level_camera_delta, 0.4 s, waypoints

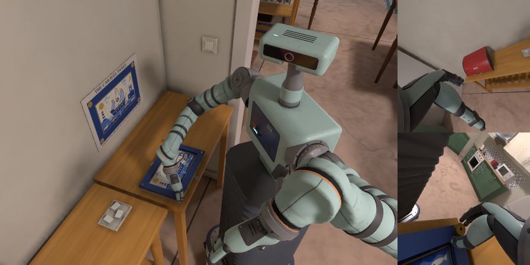R -86 1047 695, -1 100 0, 31 0 -95, 35, tips 13 15 104, 18 63 106, 3 63 105. L 69 517 217, 0 100 0, 95 0 31, 81, tips 13 10 103, 18 -89 104, 3 -90 105. Base. Camera 1092, 0 70 72, 100 0 0

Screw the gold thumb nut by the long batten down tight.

R500500500500500500488t500505500i500491500m500493500 L500500500500500500500 B500500500
